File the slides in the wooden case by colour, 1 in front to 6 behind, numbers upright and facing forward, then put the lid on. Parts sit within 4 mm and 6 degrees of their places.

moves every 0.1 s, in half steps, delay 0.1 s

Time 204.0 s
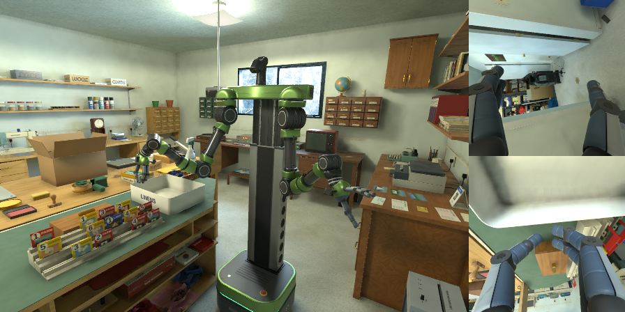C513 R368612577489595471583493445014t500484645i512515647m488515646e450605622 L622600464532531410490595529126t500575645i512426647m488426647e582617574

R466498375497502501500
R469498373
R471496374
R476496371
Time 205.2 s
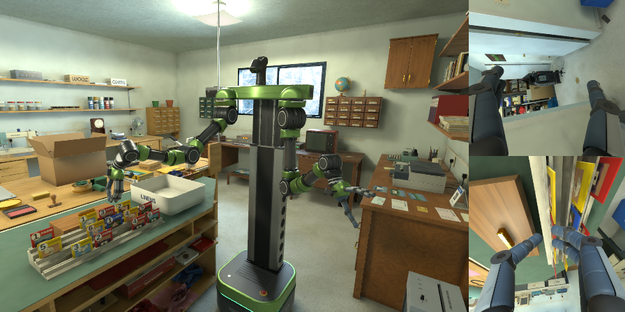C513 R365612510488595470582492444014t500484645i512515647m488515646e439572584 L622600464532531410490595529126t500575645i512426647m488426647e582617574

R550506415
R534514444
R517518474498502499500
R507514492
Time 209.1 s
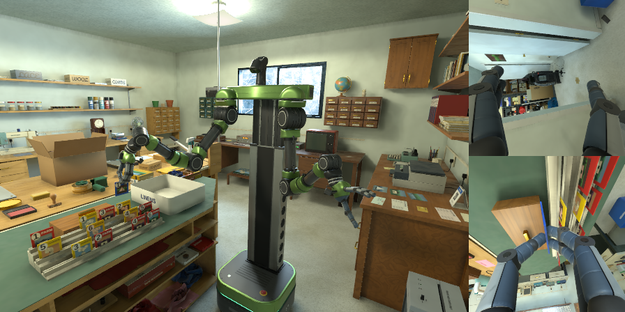C513 R366598543486592465582491444000t500492645i512507647m488508647e442591603 L622600464532531410490595529126t500575645i512426647m488426647e582617574

R511502635497498501500
R516502632497500501500
R521502632497500501500
R525502631497500501500
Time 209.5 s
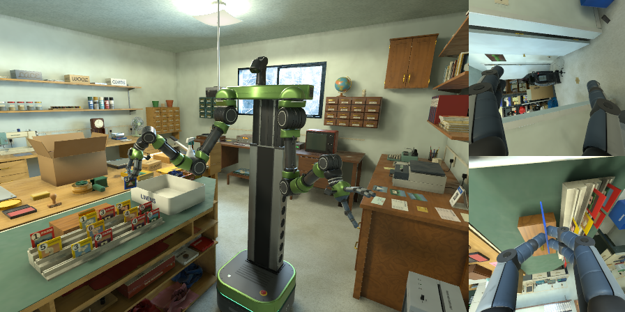C513 R368598566485591463583491444000t500492645i512507647m488508647e446600616 L622600464532531410490595529126t500575645i512426647m488426647e582617574

R529502632
R532502631499500502500
R532502629499500502500
R535502628497500501500
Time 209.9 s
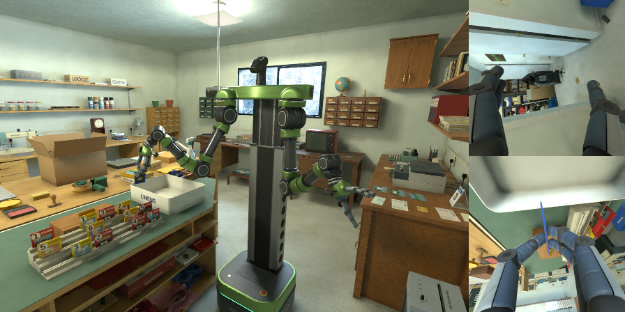C513 R373599588484591462583491445000t500492645i512507647m488508647e452607628 L622600464532531410490595529126t500575645i512426647m488426647e582617574

R537502629497500501500
R541502628497500501500
R541502628
R541502628497500501500
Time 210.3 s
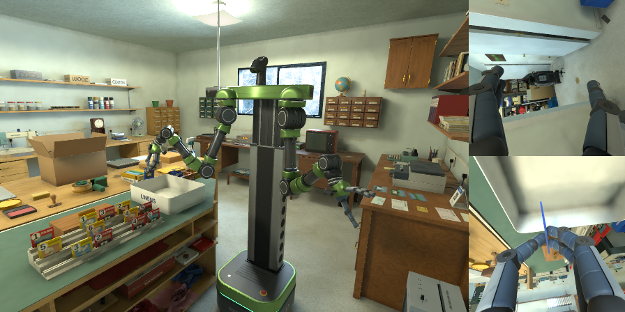C513 R379599611483590460583491445000t500492645i512507647m488508647e459612639 L622600464532531410490595529126t500575645i512426647m488426647e582617574

R541502628
R542502626497500501500
R542502626
R541502628499500502500
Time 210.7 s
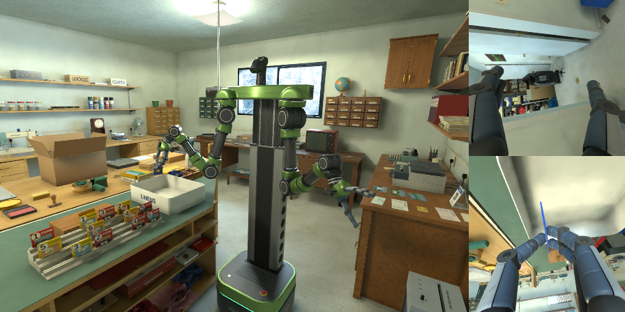C513 R386600633482589458583491445000t500492645i512507647m488508647e466614647 L622600464532531410490595529126t500575645i512426647m488426647e582617574

R541502628499500502500
R542502626
R540502619497500501500
R531502595
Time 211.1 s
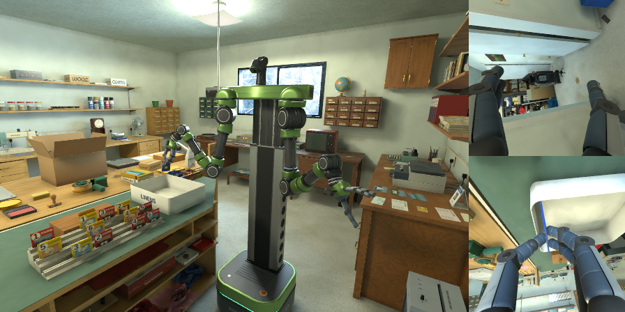C513 R393600654481589457583491445000t500492645i512507647m488508647e471615653 L622600464532531410490595529126t500575645i512426647m488426647e582617574

R524502567
R513502536
hold
hold
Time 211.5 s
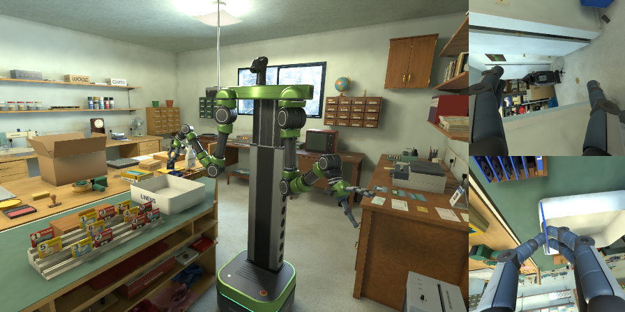C513 R396601663481588457583491445000t500492645i512507647m488508647e472615655 L622600464532531410490595529126t500575645i512426647m488426647e582617574

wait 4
R502500501
hold
hold
B495500500
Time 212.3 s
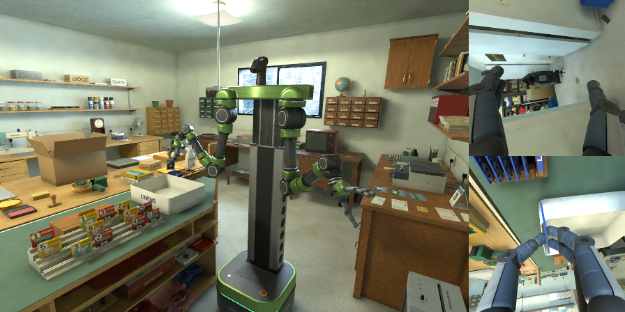C513 R396601663481588457583491445000t500492645i512507647m488508647e472615655 L622600464532531410490595529126t500575645i512426647m488426647e582617574

B483500499
B468500497
B457500496
B457500496
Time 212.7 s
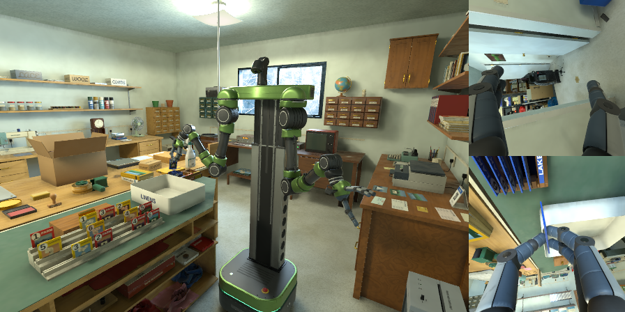C513 R404601675481588457583491445000t500492645i512507647m488508647e479615664 L629600475531531410490595529126t500575645i512426647m488426647e588617583

B467500497
hold
hold
hold
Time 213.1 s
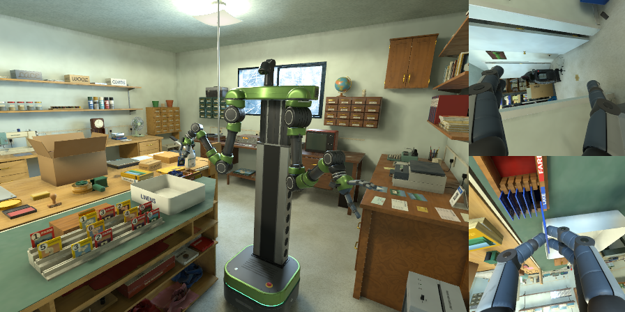C513 R408601681481588457583491444000t500492645i512507647m488508647e484615672 L632600479531531410490595529126t500575645i512426647m488426647e593617590

hold
hold
hold
hold
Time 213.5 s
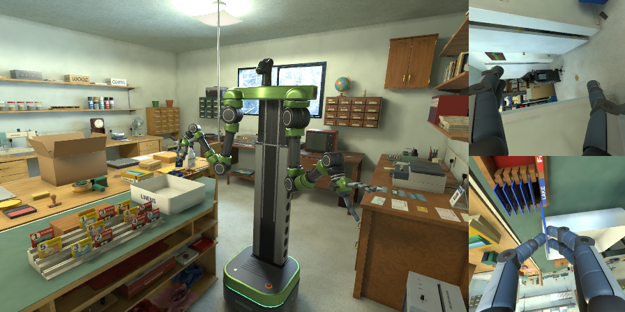C513 R407601680481588457583491444000t500492645i512507647m488508647e484615671 L631600479531531410490595529126t500575645i512426647m488426647e593617589

hold
hold
hold
R500500500
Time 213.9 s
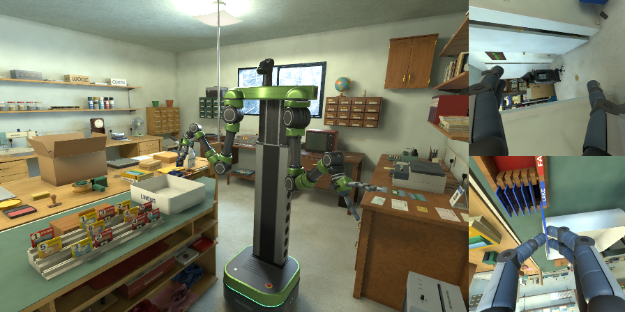C513 R407601680481588457583491444000t500492645i512507647m488508647e484615671 L631600479531531410490595529126t500575645i512426647m488426647e593617589

hold
hold
R503510503
R503526503498500499500
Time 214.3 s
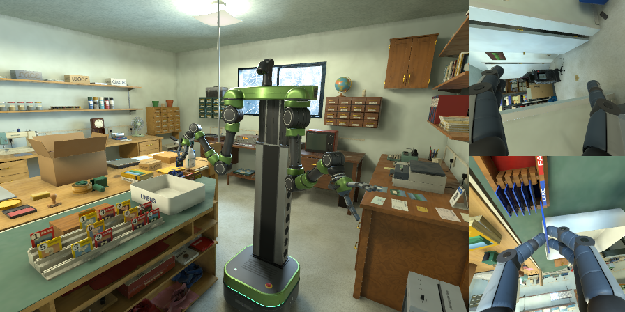C513 R407601681481588457583491444000t500492645i512507647m488508647e484615671 L631600479531531410490595529126t500575645i512426647m488426647e593617589

R504552506496500499500
R504570506
R504566506
R503552503
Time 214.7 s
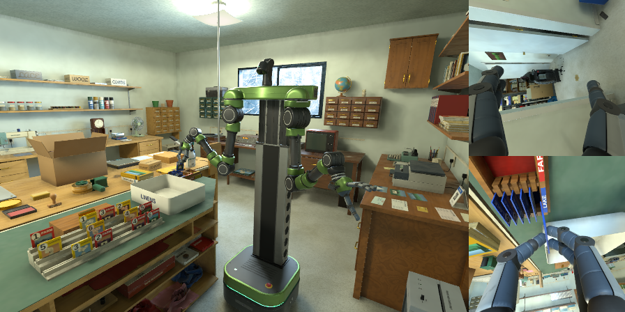C513 R408613681481588456583490445000t500492645i512507647m488508647e492617668 L631600479531531410490595529126t500575645i512426647m488426647e593617589

R501530503
R502518501
hold
hold
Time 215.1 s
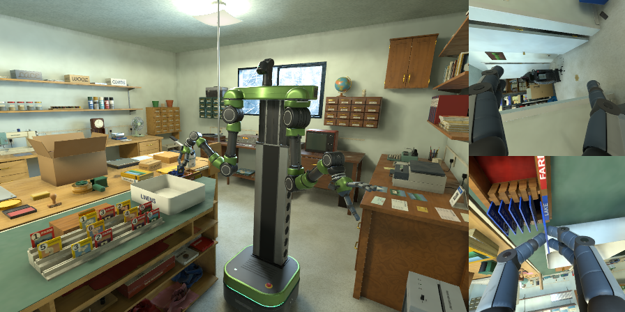C513 R408616681481588456583490444000t500492645i512507647m488508647e495617666 L631600479531531410490595529126t500575645i512426647m488426647e593617589

R499500502
hold
hold
R502506501
R502514501501500498500
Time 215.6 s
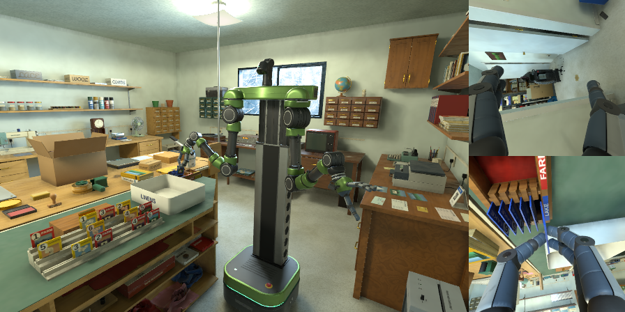C513 R408616681481588456583490444000t500492645i512507647m488508647e495617666 L631600479531531410490595529126t500575645i512426647m488426647e593617589

R502520501
R501522503
R504518506
R506512508
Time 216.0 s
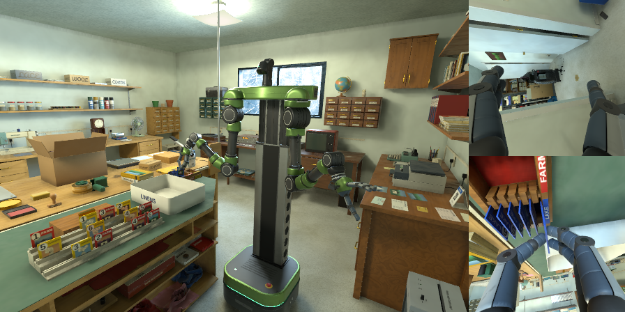C513 R408619681482588456582489444000t500492645i512507647m488508647e497617665 L631600479531531410490595529126t500575645i512426647m488426647e593617589

R504510506503500499500
R501510503505500497500
R499516497508500494500
R498520493510500495500
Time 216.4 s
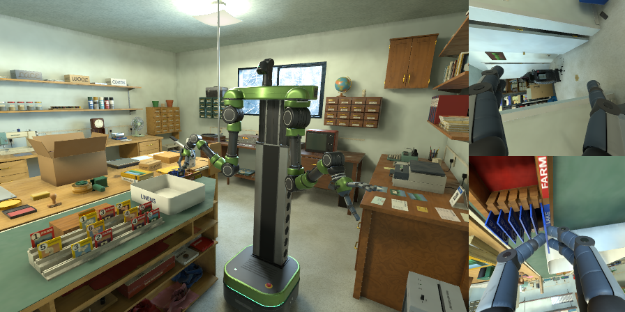C513 R408622682483589458582489444000t500492645i512507647m488508647e497617665 L631600479531531410490595529126t500575645i512426647m488426647e593617589

R497522490515500494500
R496520488516500495500
R497518490515500494500
R496514492510500495500
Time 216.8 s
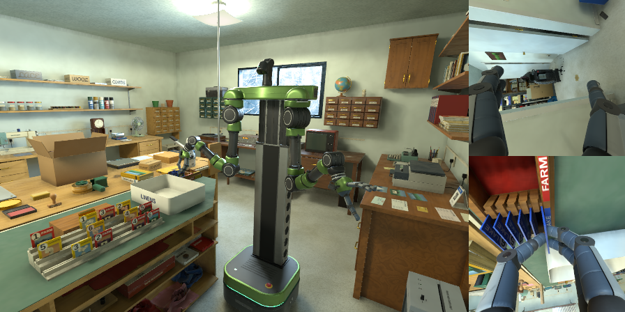C513 R408626680486593467582492443000t500492645i512507647m488508647e499617664 L631600479531531410490595529126t500575645i512426647m488426647e593617589

R499510497
hold
hold
hold
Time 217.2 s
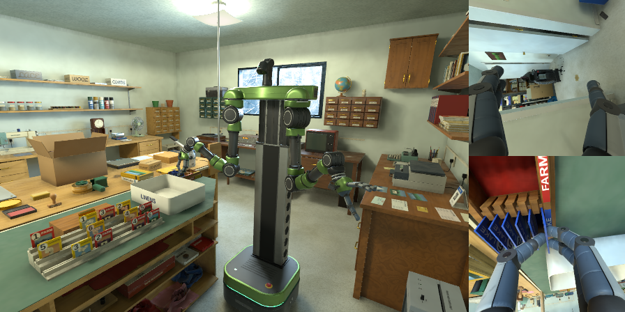C513 R407627680488594469582492443000t500492645i512507647m488508647e499617664 L631600479531531410490595529126t500575645i512426647m488426647e593617589

Rt500506497i500493497m500494497
R499496502t500502499i500498499m500498499
Rt500499500i500501500m500501500
R499492502
R502480501t500498500i500502500m500502500
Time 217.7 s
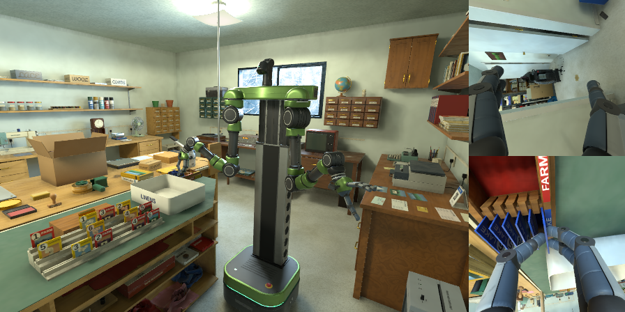C513 R407627680488594469582492443001t500490645i512508647m488509647e498617664 L631600479531531410490595529126t500575645i512426647m488426647e593617589

R501464496t500497500i500503500m500503500
R502444475t500494500i500507500m500505500
R501436448t500496500i500506500
R500448413t500497500i500504500
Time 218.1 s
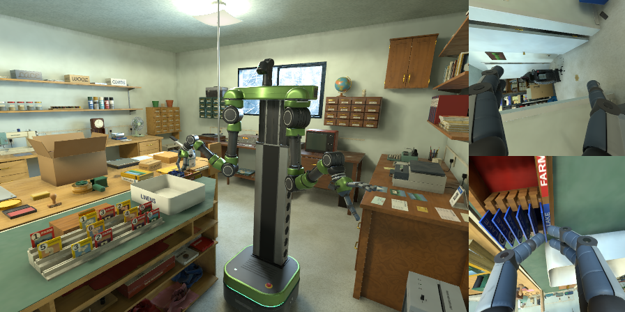C513 R407620677488594469582492443009t500486645i512512647m488512647e495617665 L631600479531531410490595529126t500575645i512426647m488426647e593617589

R497472389501500498500
R498490375
R497496370
R500496369
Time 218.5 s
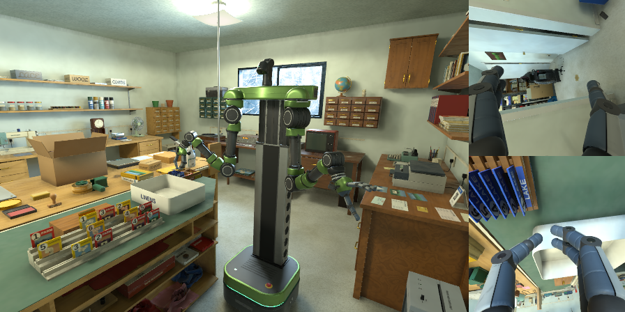C513 R407615658488595470582492443013t500485645i512514647m488514647e493617663 L631600479531531410490595529126t500575645i512426647m488426647e593617589

R500498369
R499498371500498500500
R499498371
R499496371501500498500
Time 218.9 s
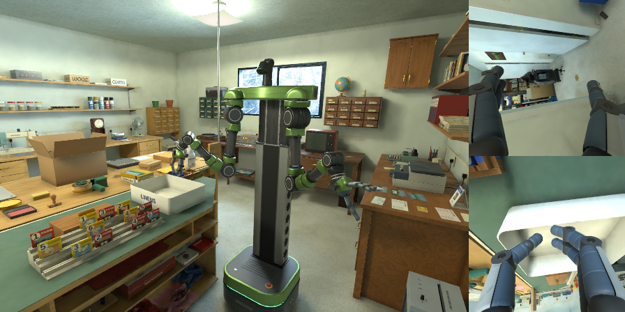C513 R407615635488595470582492443013t500485645i512514647m488514647e490617660 L631600479531531410490595529126t500575645i512426647m488426647e593617589

R497496370
R499496371
R499498371
R499496371500498500500
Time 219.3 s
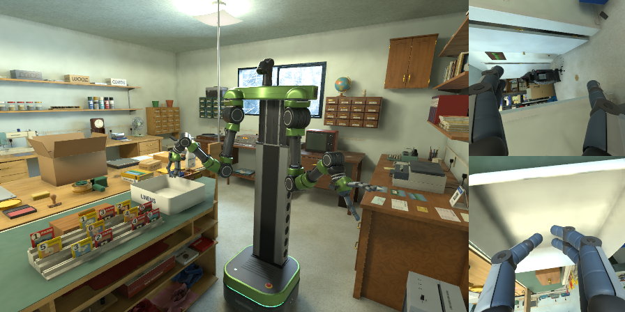C513 R407615612489595471582492443013t500485645i512514647m488514647e483615652 L631600479531531410490595529126t500575645i512426647m488426647e593617589

R497496370
R497496370
R499498371499500497500
R499496371
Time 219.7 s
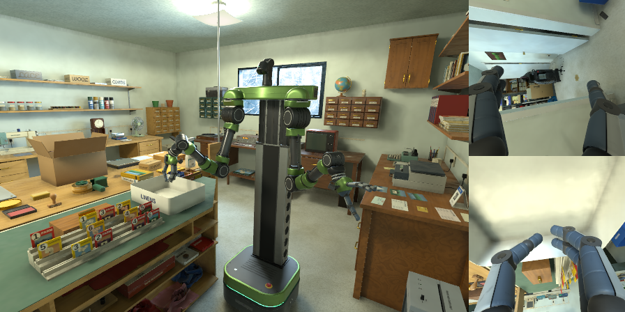C513 R406614589489595471582492443013t500485645i512514647m488514647e477611641 L631600479531531410490595529126t500575645i512426647m488426647e593617589

R499496371
R499496371500500500500
R499496371
R497496370
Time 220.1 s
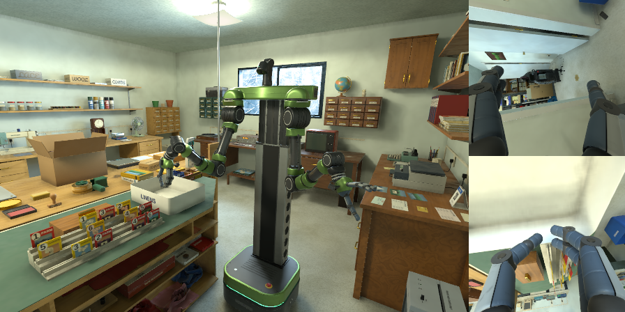C513 R406614566490595472582491443013t500485645i512514647m488514647e472605627 L631600479531531410490595529126t500575645i512426647m488426647e593617590

R497496370500498500500
R497496372
R499496373
R498500375500500500500
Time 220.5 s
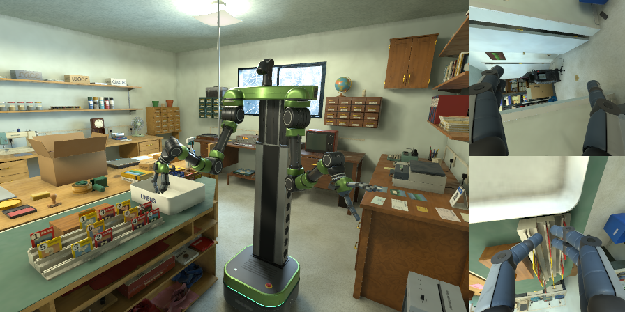C513 R406614543491596472582492444013t500485645i512514647m488514647e468595612 L631600479531531410490595529126t500575645i512426647m488426647e593617590

R500506382
R499520415
R499534453498500499500
R499534485
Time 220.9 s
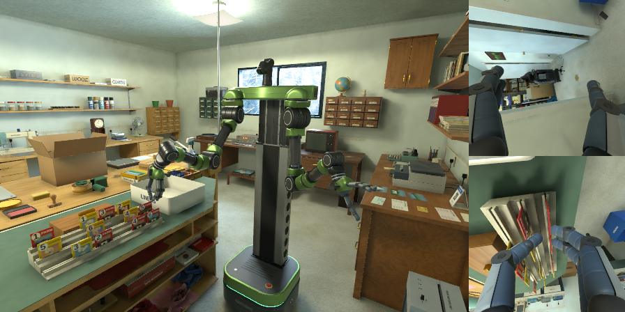C513 R406617524491596473582492443013t500485645i512514647m488514647e466585602 L631600478531531410490595529126t500575645i512426647m488426647e593617590

R498522499
hold
hold
R501500503
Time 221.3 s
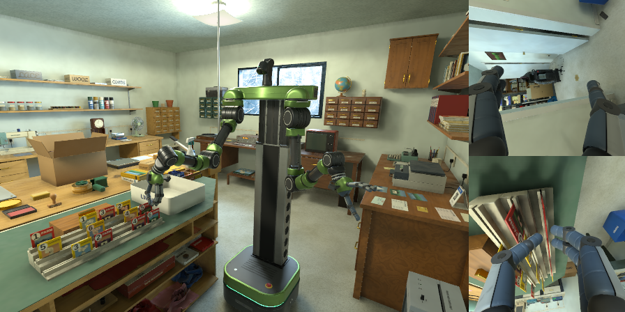C513 R406620523491596472582491444013t500485645i512514647m488514647e466586602 L631600479531531410490595529126t500575645i512426647m488426647e593617590

hold
hold
R499512502
R500526500
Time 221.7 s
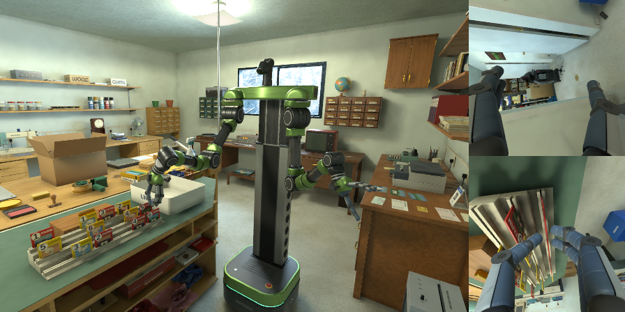C513 R406621523491596472582491444013t500485645i512514647m488514647e466586602 L631600479531531410490595529126t500575645i512426647m488426647e593617590

R502538501
R502542501t500504500i500495500m500495500
R502536501i500494500
R501526503t500504500m500494500
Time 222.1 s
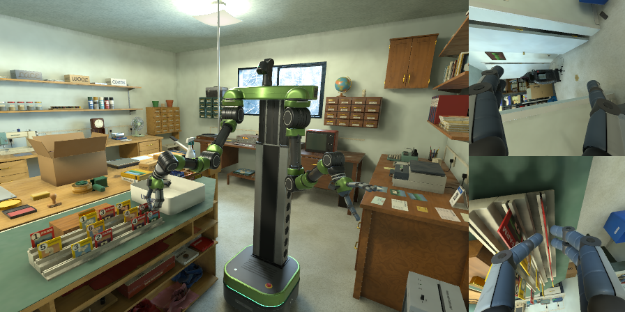C513 R406627523491596473582491444008t500487645i512512647m488511647e467587603 L631600479531531410490595529126t500575645i512426647m488426647e593617590

R501512503t500505500i500494499m500494499
Ri500494500m500494500
Rt500505500
R499498504t500502499i500498499m500498499
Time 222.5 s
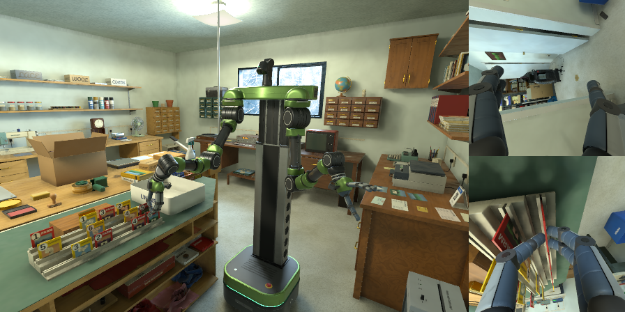C513 R406629523491596472582491444000t500490646i512507647m488507647e467587603 L631600479531531410490595529126t500575645i512426647m488426647e593617590

R499484504t500506497i500496497m500496497
R499462502t500509495i500494496m500493496
R499424502
R501394504t500509496i500493497m500492497
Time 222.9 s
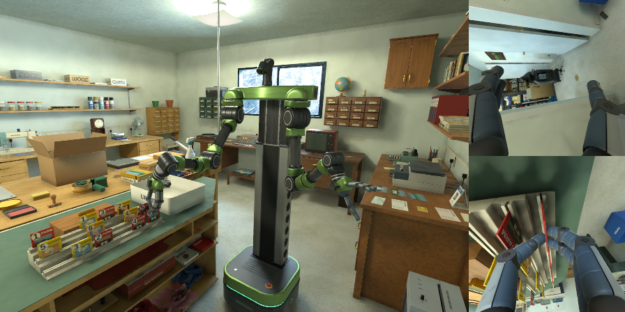C513 R406624523491596472582491444000t500491645i512507646m488507646e467586602 L631600478531531410490595529126t500575645i512426647m488426647e593617590

R499378521
R500382542i500492497
R498416580
R498450611498500499500
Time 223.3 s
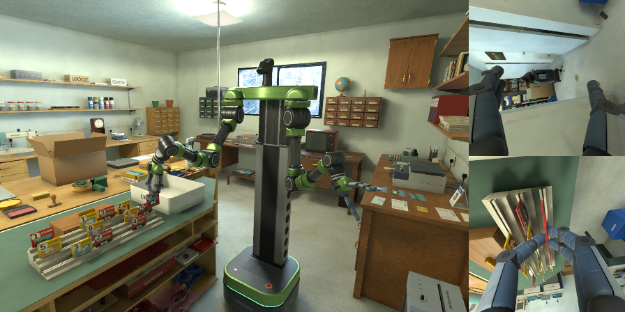C513 R406604528491596472582491444000t500491645i512507646m488507647e465585602 L631600478531531410490595529126t500575645i512426647m488426647e593617590

R497482634497500501500
R497492638497500501500
R497498640497500501500
R497498640
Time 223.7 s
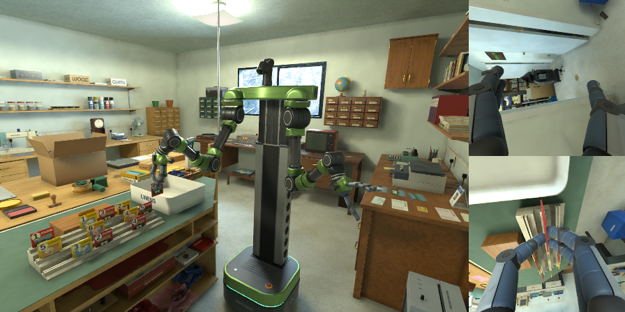C513 R405601551490595470582491444000t500491645i512506646m488507647e466597616 L631600479531531410490595529126t500575645i512426647m488426647e593617590

R497500640499500502500
R499498641499500502500
R499498639497500501500
R499498639497500501500
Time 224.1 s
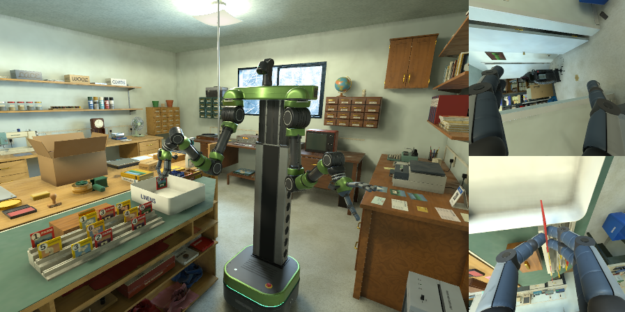C513 R405601576489594469582491444000t500491645i512506646m488507647e469605630 L631600479531531410490595529126t500575645i512426647m488426647e593617590

R497498638
R497498638499500502500
R497498638499500502500
R497498638497500501500
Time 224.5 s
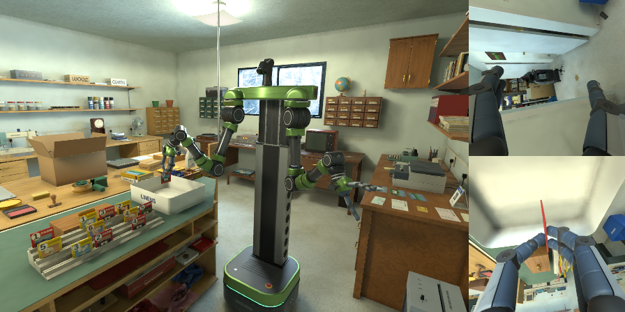C513 R404601602488594467582491444000t500491645i512507647m488507647e472610643 L631600479531531410490595529126t500575645i512426647m488426647e593617590

R499498639497500501500
R499498639
R499498639499500502500
R497496638499500504500
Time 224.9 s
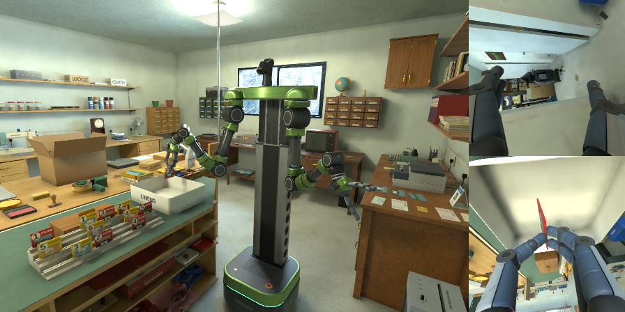C513 R403601623488593466583490444000t500491645i512506646m488507647e476613653 L631600479531531410490595529126t500575645i512426647m488426647e593617590

R497496638
R499496639
R499498639497500501500
R499498639
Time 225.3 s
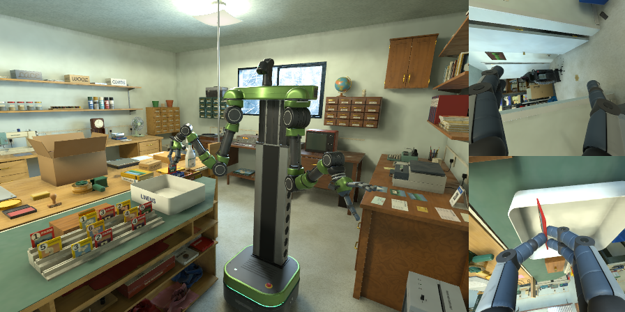C513 R402600647486593465583491445000t500491645i512506646m488506647e478614662 L631600479531531410490595529126t500575645i512426647m488426647e593617589

R497498638497502503500
R500498637
R500498637
R500496637499500502500
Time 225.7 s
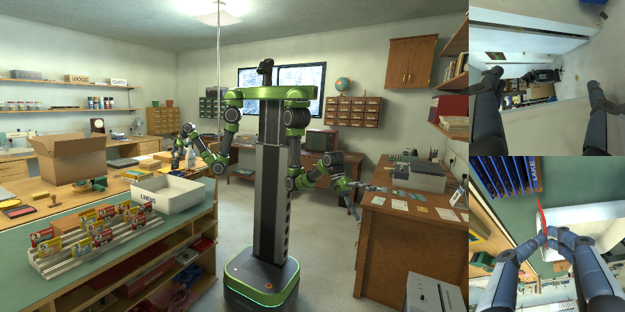C513 R402600674485592463583491444000t500491645i512506646m488506647e477614669 L631600479531531410490595529126t500575645i512426647m488426647e593617589

R499498639
R499498639497500503500
R499502639
R499510633
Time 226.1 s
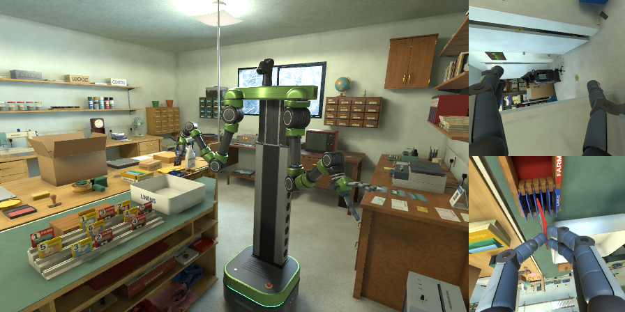C513 R401600695484591461583491445000t500491645i512506646m488506647e474612679 L631600479531531410490595529126t500575645i512426647m488426647e593617589

R498542607499500502500
R498572573
R498582537
R500566513
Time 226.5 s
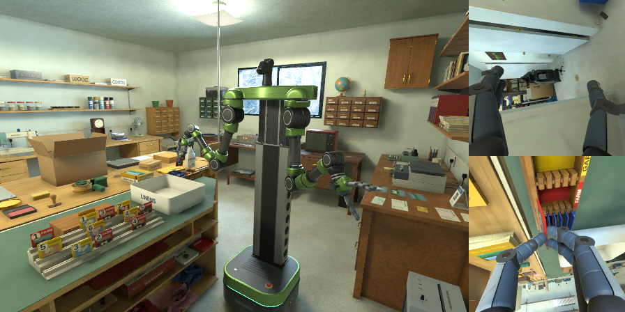C513 R400610710484590461583491445000t500491645i512506646m488506647e477612682 L631600479531531410490595529126t500575645i512426647m488426647e593617589

R498540499
R499522496
hold
hold
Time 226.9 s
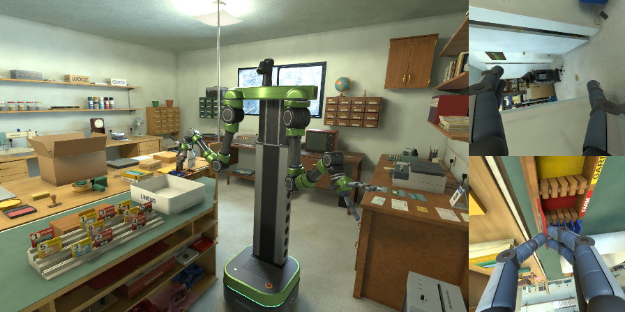C513 R400616710484591461583491445000t500491645i512506646m488506647e480613680 L631600479531531410490595529126t500575645i512426647m488426647e593617589

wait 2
R502498501496500499500
R502498501494498498500
R502496501489496494500
R500494500485494493500
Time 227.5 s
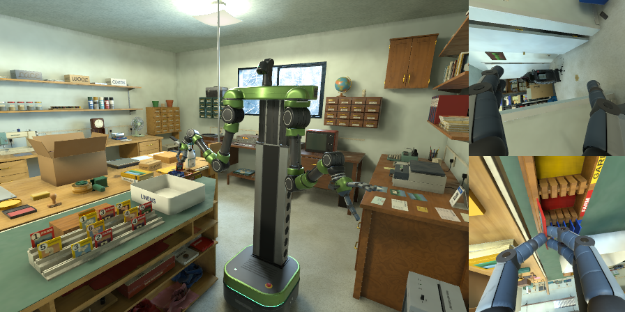C513 R400615710485590459583490445000t500491645i512506646m488506647e479613681 L631600479531531410490595529126t500575645i512426647m488426647e593617589

R499494502485494493500
R501496503489496494500
hold
hold
